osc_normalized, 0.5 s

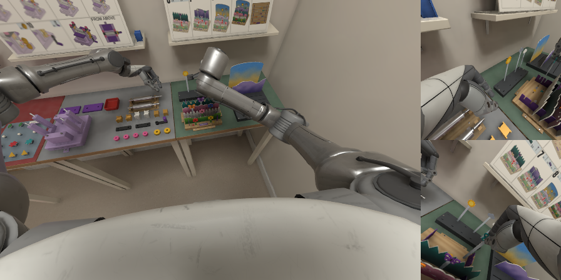R 705 -55 180, 23 -8 -97, 97 9 22, 0, tips 18 46 133, 18 57 135, 7 48 67, -11 47 60. L 741 195 135, -25 -47 -85, -94 34 9, 3, tips 16 -36 134, 17 -65 135, 7 -47 80, -11 -43 71. Base. Camera 124 -6 619, 50 -6 -86, -11 -99 0

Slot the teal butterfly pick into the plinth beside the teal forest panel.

[-0.138, -0.027, -0.082, 0.006, -0.050, 0.001, 1.00, 0.000, 0.000, 0.006, 0.000, 0.000, 0.000, 0.000, 0.000, 0.000, 0.000, 0.000, 0.000, 0.002, 0.002, -0.002, 0.000, 0.000, 0.000, 0.93, 0.000, 0.000, 0.000, 0.000, 0.000, 0.000, 0.000, 0.000, 0.000, 0.000, 0.000, 0.000, 0.000, 0.000, 0.000]
